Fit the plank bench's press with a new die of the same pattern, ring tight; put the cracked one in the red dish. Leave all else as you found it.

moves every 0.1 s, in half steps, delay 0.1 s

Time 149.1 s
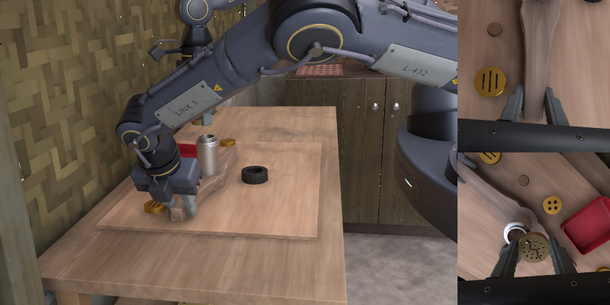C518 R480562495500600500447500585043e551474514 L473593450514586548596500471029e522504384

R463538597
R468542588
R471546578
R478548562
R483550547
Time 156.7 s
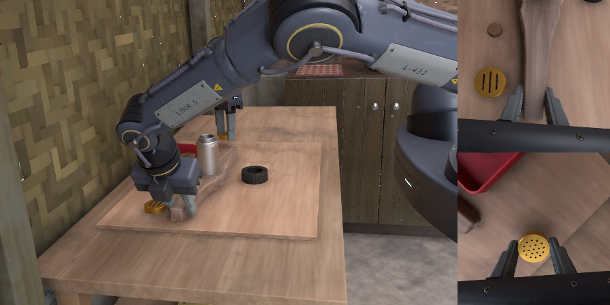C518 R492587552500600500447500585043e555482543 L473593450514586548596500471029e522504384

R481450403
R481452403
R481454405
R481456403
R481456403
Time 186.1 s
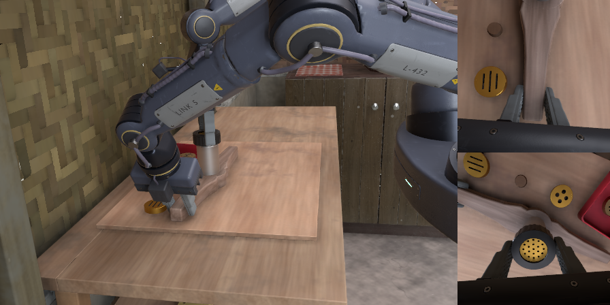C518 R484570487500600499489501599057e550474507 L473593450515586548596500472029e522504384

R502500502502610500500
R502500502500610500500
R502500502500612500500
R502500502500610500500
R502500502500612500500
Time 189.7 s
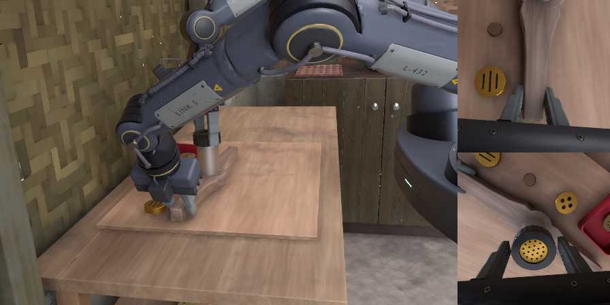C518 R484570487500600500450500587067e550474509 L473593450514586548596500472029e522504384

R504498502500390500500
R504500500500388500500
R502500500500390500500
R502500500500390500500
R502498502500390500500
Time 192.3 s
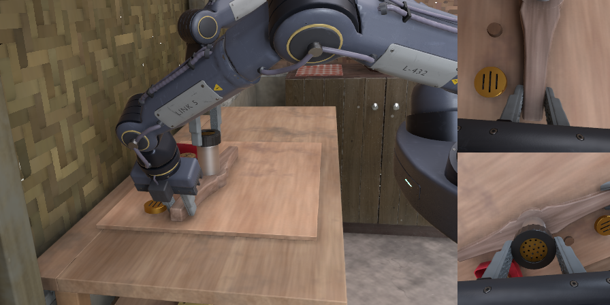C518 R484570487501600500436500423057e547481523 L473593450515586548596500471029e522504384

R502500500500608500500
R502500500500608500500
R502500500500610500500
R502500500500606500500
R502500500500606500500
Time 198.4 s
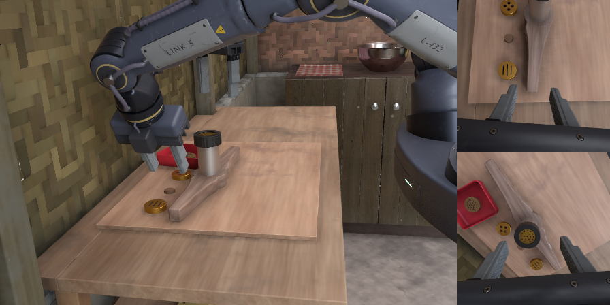C518 R492546488499600500572500430074e566461487 L470568440515586548596500471046e529492380

hold
hold
hold
hold
hold
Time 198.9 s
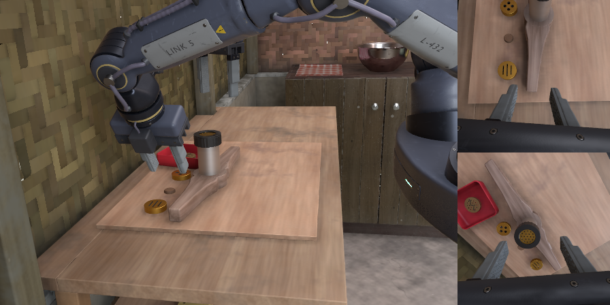C518 R492546488499600500572501430074e566461487 L470568440515586548596500471046e529492380

hold
hold
hold
hold
hold
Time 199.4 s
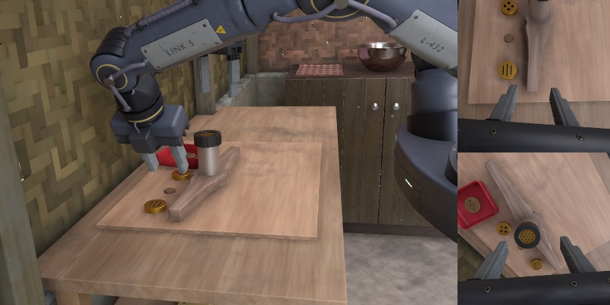C518 R492546488499600500572501430074e566461487 L470568440515586548596500471046e529492380

done
